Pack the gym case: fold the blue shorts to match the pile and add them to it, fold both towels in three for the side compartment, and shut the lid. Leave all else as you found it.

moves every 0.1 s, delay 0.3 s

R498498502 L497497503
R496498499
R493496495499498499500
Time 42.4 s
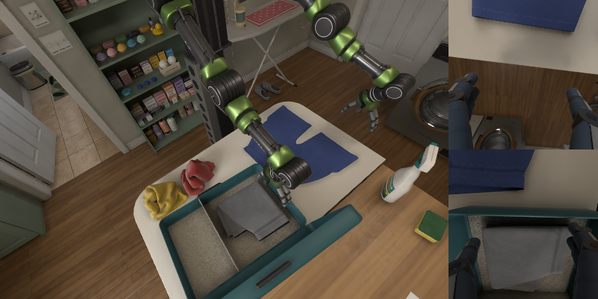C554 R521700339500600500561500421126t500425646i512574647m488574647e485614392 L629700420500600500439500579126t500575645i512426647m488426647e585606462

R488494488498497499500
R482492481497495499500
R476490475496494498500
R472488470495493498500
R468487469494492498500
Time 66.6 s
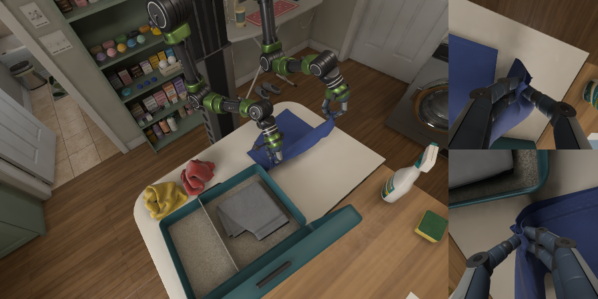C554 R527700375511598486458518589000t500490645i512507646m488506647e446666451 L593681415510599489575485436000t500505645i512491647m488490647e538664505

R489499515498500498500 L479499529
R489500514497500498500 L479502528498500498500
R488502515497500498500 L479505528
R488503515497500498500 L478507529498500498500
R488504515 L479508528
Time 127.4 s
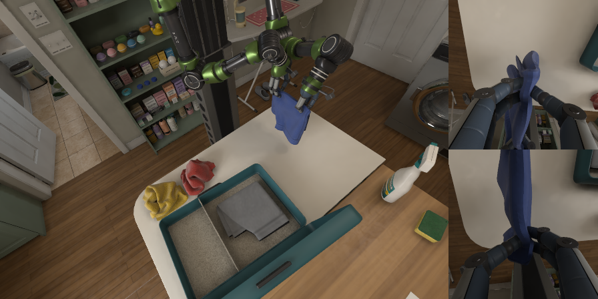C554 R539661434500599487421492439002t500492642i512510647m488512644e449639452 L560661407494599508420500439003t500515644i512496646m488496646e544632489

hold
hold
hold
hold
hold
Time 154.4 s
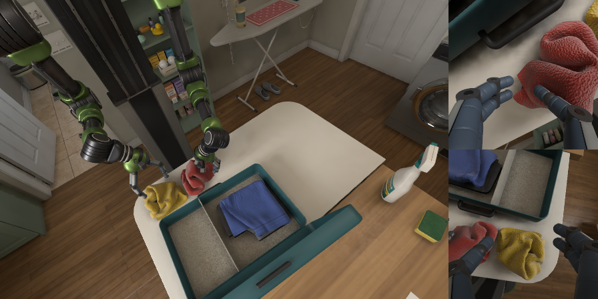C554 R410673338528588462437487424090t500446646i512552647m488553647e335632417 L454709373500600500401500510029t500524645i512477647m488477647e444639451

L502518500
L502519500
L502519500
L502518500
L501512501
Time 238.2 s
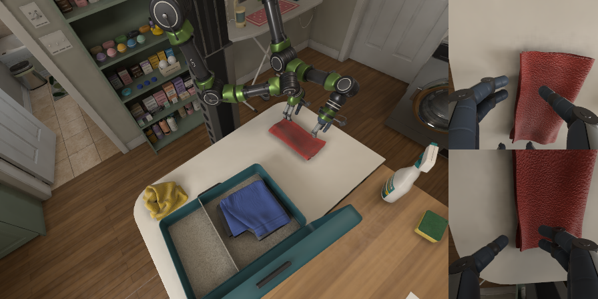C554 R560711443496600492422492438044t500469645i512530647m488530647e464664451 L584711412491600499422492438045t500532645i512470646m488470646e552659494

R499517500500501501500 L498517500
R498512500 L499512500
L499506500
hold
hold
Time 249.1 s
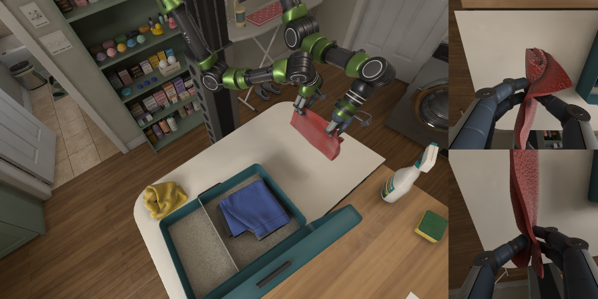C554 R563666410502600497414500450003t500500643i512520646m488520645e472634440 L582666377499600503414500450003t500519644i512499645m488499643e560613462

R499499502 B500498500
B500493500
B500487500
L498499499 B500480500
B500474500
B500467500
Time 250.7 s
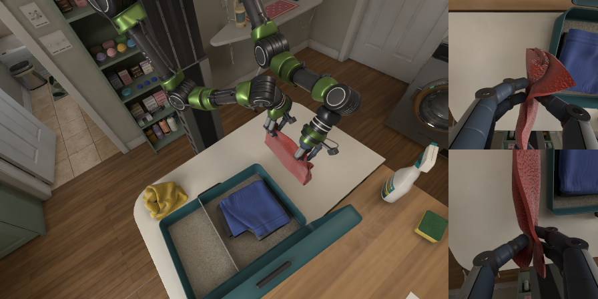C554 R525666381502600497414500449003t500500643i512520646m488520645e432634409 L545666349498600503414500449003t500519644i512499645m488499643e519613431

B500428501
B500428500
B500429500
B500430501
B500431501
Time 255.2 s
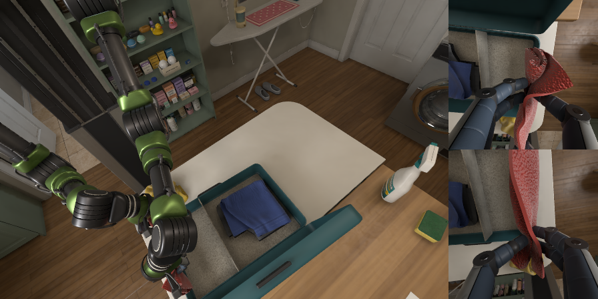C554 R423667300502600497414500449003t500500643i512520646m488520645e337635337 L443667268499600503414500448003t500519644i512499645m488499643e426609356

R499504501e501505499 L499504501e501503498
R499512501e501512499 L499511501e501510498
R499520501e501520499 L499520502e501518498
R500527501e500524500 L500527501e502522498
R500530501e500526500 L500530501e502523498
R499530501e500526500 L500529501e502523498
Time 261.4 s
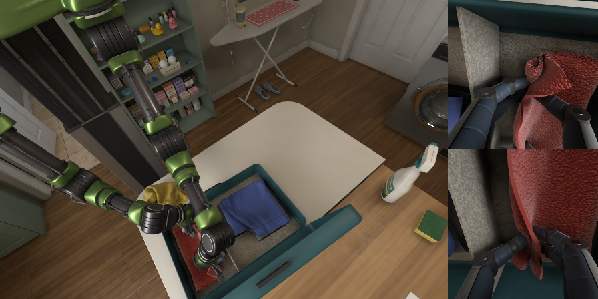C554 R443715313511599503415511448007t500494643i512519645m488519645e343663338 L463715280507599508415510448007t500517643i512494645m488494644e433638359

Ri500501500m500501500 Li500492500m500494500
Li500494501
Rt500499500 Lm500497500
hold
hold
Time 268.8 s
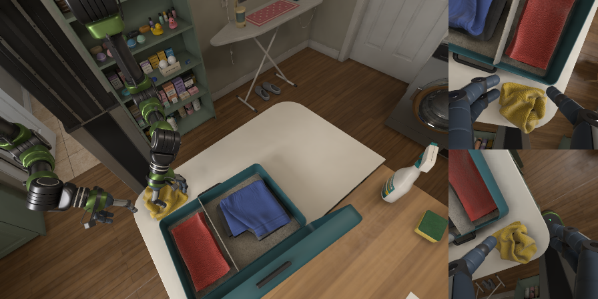C554 R382675311518598498403517484080t500451646i512548647m488548647e295636370 L425679330506598483432491427069t500544645i512457647m488457647e395639428

R482507492501507498500 L463511522497496499500
R485507493501506498500 L466510520497496500500
R489505495501505498500 L473507515
R492504496501504499500 L480506511498498500500
R496503498 L489503506
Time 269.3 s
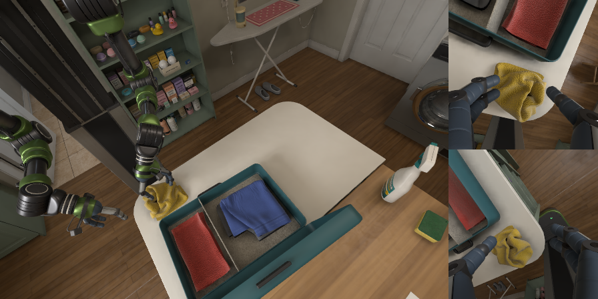C554 R373678308521598499402521495080t500451646i512548647m488548647e294634378 L409684340509597478436489424069t500544645i512457647m488457647e391635448

hold
hold
hold
hold
hold
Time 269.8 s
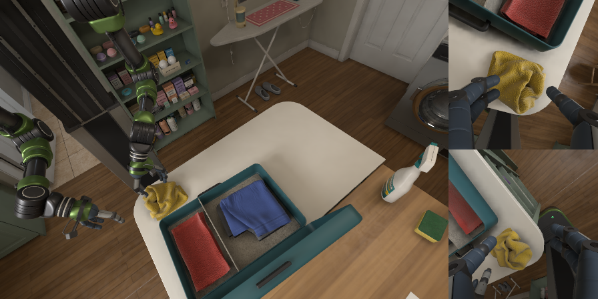C554 R371680307522598499402522499080t500451646i512548647m488548647e295634379 L404686343509597477438487423069t500544645i512457647m488457647e392633454

hold
R500500500 L500501500
hold
hold
R500499500
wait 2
L498503500501501500500t500492500i500508500m500508500
L497507498503502501500t500497500i500502500m500502500
L496514497505504501500t500485498i500511499m500511499
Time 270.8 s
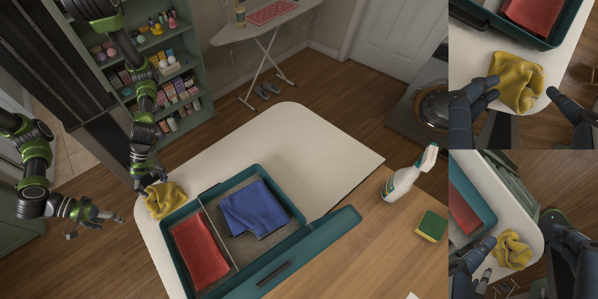C554 R371680307522598499402522499080t500451646i512548647m488548647e295634379 L404686343509597477438487423069t500544645i512457647m488457647e392633454

L495519495507505502500t500495500i500505500m500505500
L494524494509506502500t500495500i500505500m500505500
L494528494510506502500m500501500
L495530495510506502500t500486497i500510498m500510498
L496530496510506503500t500498500i500503500m500503500
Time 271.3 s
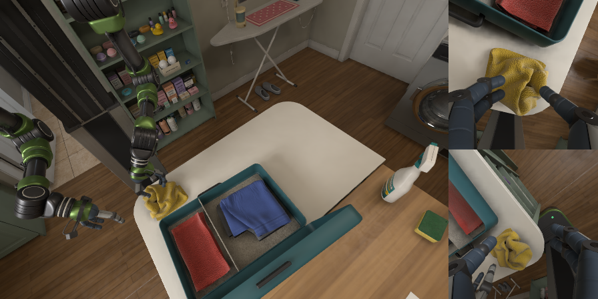C554 R371680307522598499402522499080t500451646i512548647m488548647e295634379 L402693341506599484433492426050t500533645i512466646m488466646e394635448

L497531498508506503500t500492498i500507499m500507499
L498531499505505503500t500506501i500498501m500498501
L498529500503504502500
L499525500502503502500
L499520500502502501500t500502501
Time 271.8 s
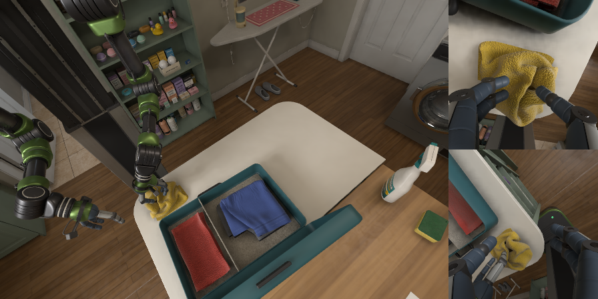C554 R371680306522598499402522499080t500451646i512548647m488548647e295634379 L400706340502600497427499432037t500526644i512472646m488472646e396638437

L500514500501502501500
L500508500
hold
hold
hold
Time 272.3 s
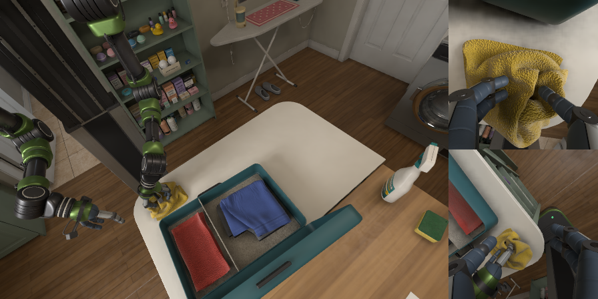C554 R371680306522598499402522499080t500451646i512548647m488548647e295634379 L400715340500600500425500434045t500531645i512470646m488470646e396639433

Lt500496500i500504500m500504500
Lt500495500i500505500m500505500
Lt500495500
Lt500495500i500505500m500505500
Lt500495500i500505500m500505500
Lt500495500
Lt500495500i500505500m500505500
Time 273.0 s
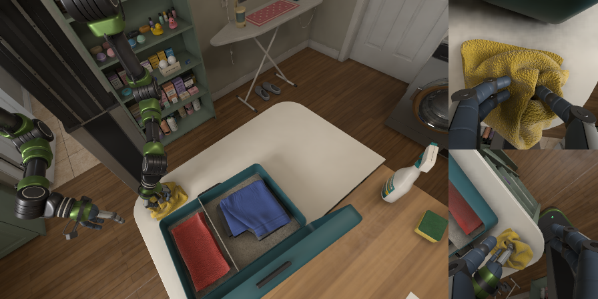C554 R371680306522598499402522499080t500451646i512548647m488548647e295634379 L400715340500600500425500434036t500527645i512474646m488474646e396639433

Lt500495500i500505500m500505500
Lt500495500
Lt500495500i500505500m500505500
Lt500495500i500505500m500505500
Lt500495500i500505500m500505500
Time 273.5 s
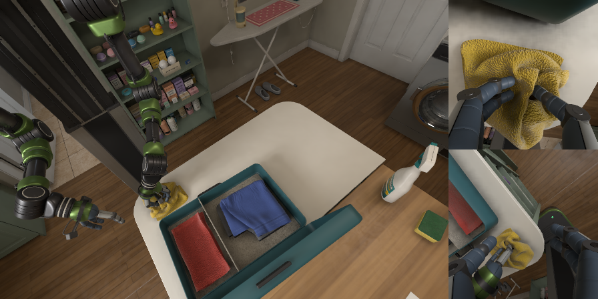C554 R371680306522598499402522499080t500451646i512548647m488548647e295634379 L400715340500600500425500434022t500520645i512481646m488480647e396639433

Lt500495500i500505500m500505500
Lt500495500i500505500m500505500
Lt500495500i500505500m500505500
Lt500494500i500506500m500506500
Lt500494499i500507499m500506499
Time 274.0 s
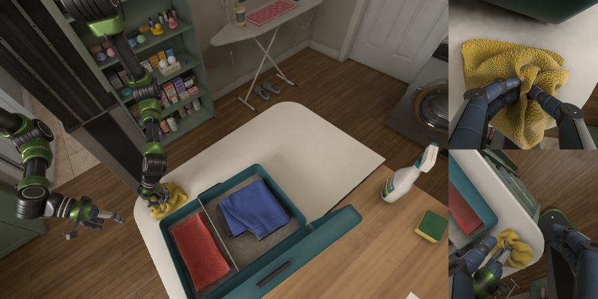C554 R371680306522598499402522499080t500451646i512548647m488548647e295634379 L400715340500600500425500434010t500513646i512486647m488486647e396639433

Lt500495499i500508499m500507499
Lt500498499i500509499m500508499
Li500504499
Li500503498m500509499
Lt500495498i500506497m500504498
Lt500482492i500516493m500513493
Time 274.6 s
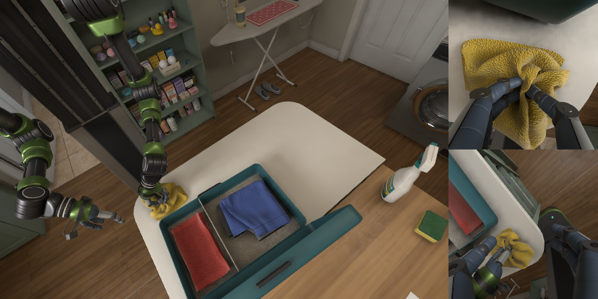C554 R371680306522598499402522499080t500451646i512548647m488548647e295634379 L400715340500600500425500434005t500512647i512490649m488491648e396639433

Lt500471484i500525488m500522488
Lt500464476i500532483m500529483
hold
Li500530483
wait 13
L500494501500499500500
L501488502500497500500
L502479503499496499500
L504471504499494499500
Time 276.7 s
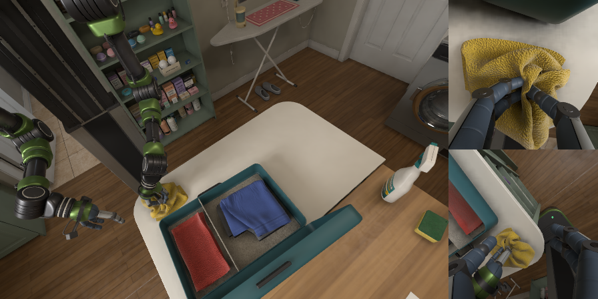C554 R371680306522598499402522499080t500451646i512548647m488548647e295634379 L400715340500600500425500434001t500511646i512492648m488493648e396639434

L506463504498493498500
L507458504498492498500
L508457504498491498500
L509456504498491499500
L510456504498490499500
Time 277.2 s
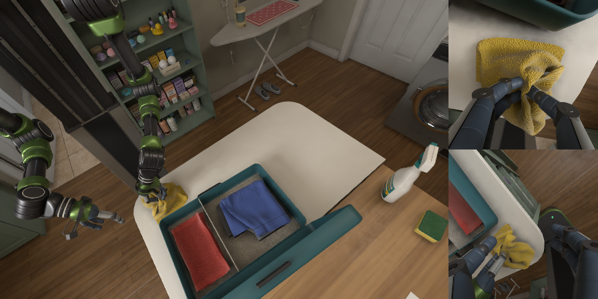C554 R371680306522598499402522499080t500451646i512548647m488548647e295634379 L402704341501600498430499429001t500511646i512492648m488493647e395638439

L511456504497489499500
L512456504496488498500
L512457504496488498500
L513457503496488498500
L514457502496489499500
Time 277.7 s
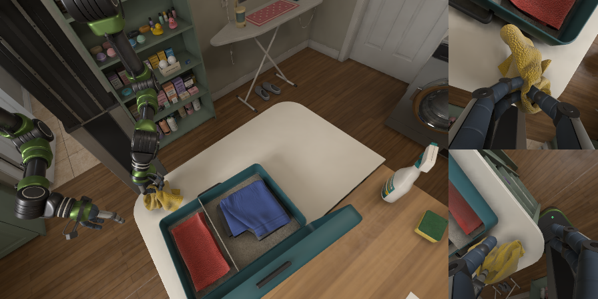C554 R371680306522598499402522499080t500451646i512548647m488548647e295634379 L407682342504600494443497418001t500511646i512492648m488493647e393637443

L516458502496489499500
L517458502496488499500
L518458501496488498500
L518459501496488498500
L518462500496489499500
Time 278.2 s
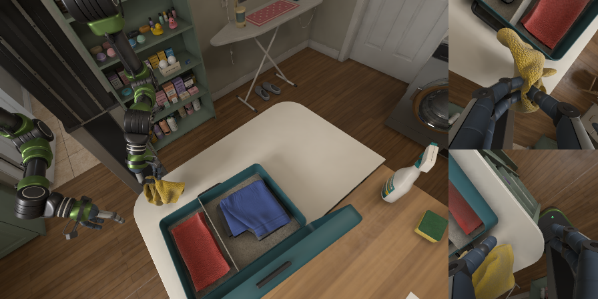C554 R371680307522598499402522499080t500451646i512548647m488548647e295634379 L413665343507599489456493410001t500510646i512492648m488493647e392637443

L516466501497490499500
L513473501497493499500
L509481501498495499500
L505490501
L502495500
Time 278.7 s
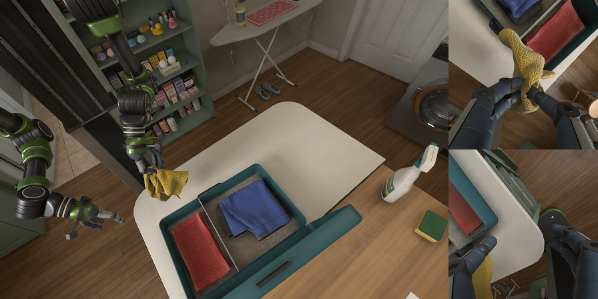C554 R371680307522598499402522499080t500451646i512548647m488548647e295634379 L420649343511598485472488405000t500510646i512492648m488494647e392638438

hold
hold
hold
hold
hold
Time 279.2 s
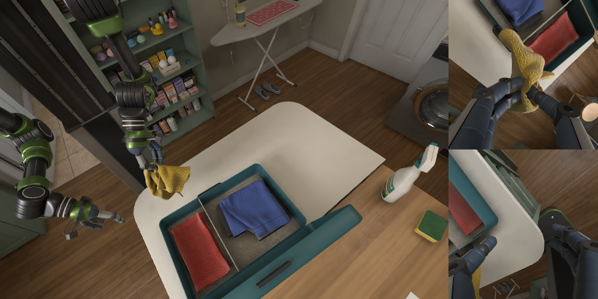C554 R371680307522598499402522499080t500451646i512548647m488548647e295634379 L422645342512598484475487404000t500510646i512492648m488494647e393638436

L500499501500499500500
hold
hold
L499500501
hold
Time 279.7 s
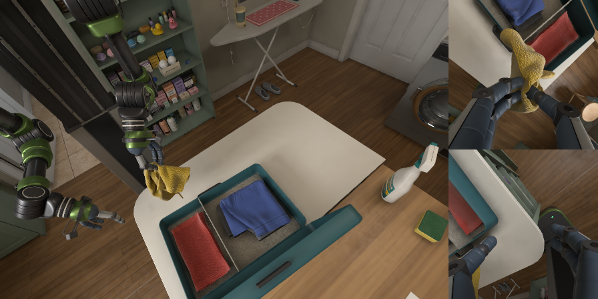C554 R371680307522598499402522499080t500451646i512548647m488548647e295634379 L423645343512598484475487404000t500510646i512492648m488494647e393638436

hold
hold
hold
hold
hold
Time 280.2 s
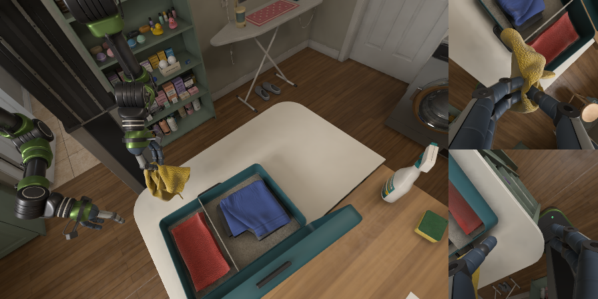C554 R371680307522598499402522499080t500451646i512548647m488548647e295634379 L422645343512598484476487404000t500510646i512492648m488494647e393638437

hold
hold
hold
hold
hold
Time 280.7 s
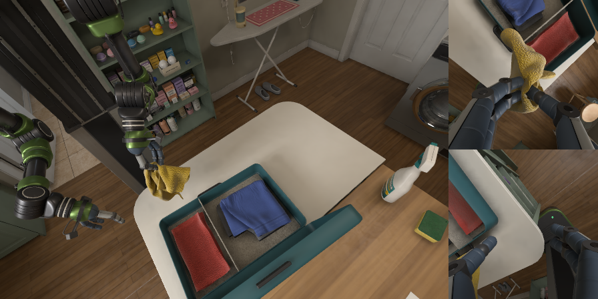C554 R371680307522598499402522499080t500451646i512548647m488548647e295634379 L422645343512598484476487404000t500510646i512492648m488494647e393638437

hold
hold
hold
hold
hold
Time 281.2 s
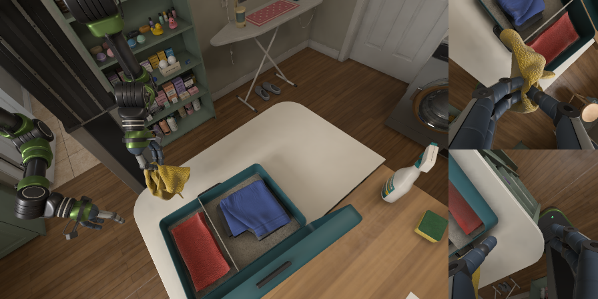C554 R371680307522598499402522499080t500451646i512548647m488548647e295634379 L422645343512598484476487404000t500510646i512492648m488494647e393638437

hold
hold
hold
hold
hold
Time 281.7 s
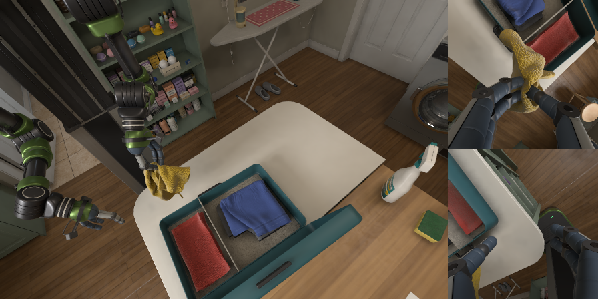C554 R371680307522598499402522499080t500451646i512548647m488548647e295634379 L422645343512598484476487404000t500510646i512492648m488494647e393638437

hold
hold
hold
hold
hold
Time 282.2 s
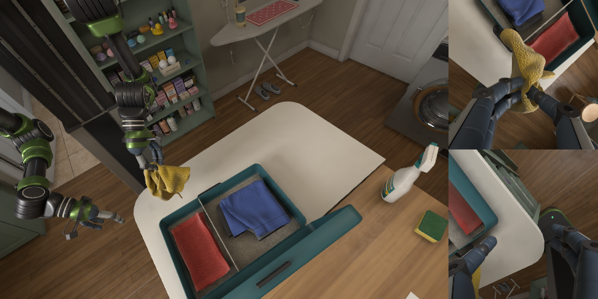C554 R371680307522598499402522499080t500451646i512548647m488548647e295634379 L422645343512598484476487404000t500510646i512492648m488494647e393638437

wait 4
B500502500
B500507500
B500513500
B500519500
B500526500
B500533500
B500538499
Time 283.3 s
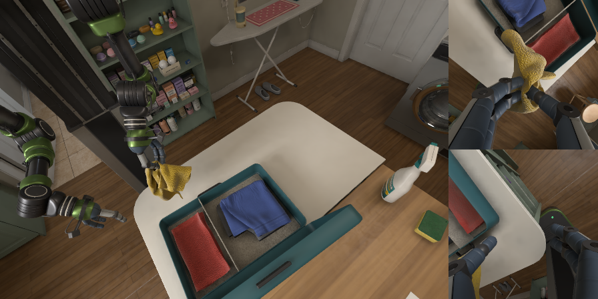C554 R375680310522597499402522499080t500451646i512548647m488548647e298634382 L427645346512598484476487404000t500510646i512492648m488494647e396638439

B500543499
R500500501 B500548500
B500553500
B500557499
B500561499
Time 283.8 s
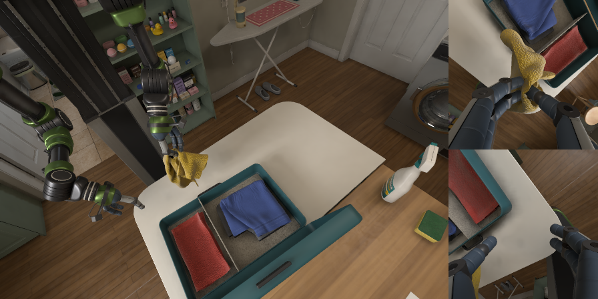C554 R391680322522598499402522499080t500451646i512548647m488548647e315634395 L442645358512598484476487404000t500510646i512492648m488494647e413638452

B500564500
B500567500
B500569499
B500570499
B500571499
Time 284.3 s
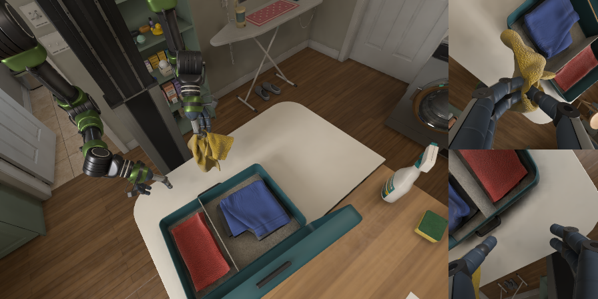C554 R417680342522598499402522499080t500451646i512548647m488548647e341634415 L468645378512598484475487404000t500510646i512492648m488494647e439638472

B500571500
B500570500
B500569499
B500568499
B500566499
